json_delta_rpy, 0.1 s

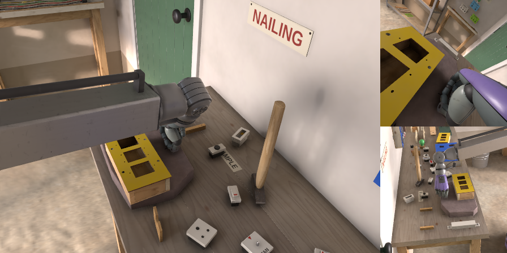R 814 195 33, 0 -14 -99, -1 99 -14, 0, tips 17 42 104, 20 54 103, 6 36 87, -8 32 79, -18 32 70. Base. Camera 569 -379 601, 37 70 -62, 90 -44 3

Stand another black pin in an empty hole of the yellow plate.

{"arm": {"thumb": {"thumb_x": 1.0, "thumb_y": 2.1, "thumb_z": -1.9}, "index": {"index_x": 1.1, "index_y": -2.7, "index_z": -1.5}, "ring": {"ring_x": 0.0, "ring_y": -0.9, "ring_z": -1.6}}}
